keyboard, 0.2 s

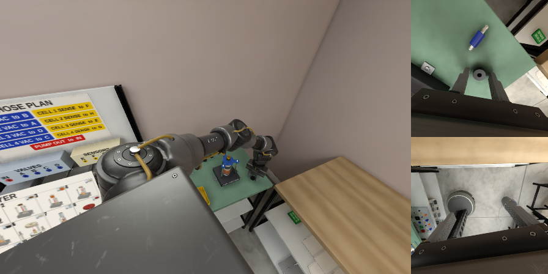R 571 315 -269, 0 100 0, 56 0 -83, 110. L 297 755 489, 0 100 0, 78 0 -63, 42. Head 56 41. Camera 1634, 0 65 76, 100 0 0

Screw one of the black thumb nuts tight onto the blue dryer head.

L> f1
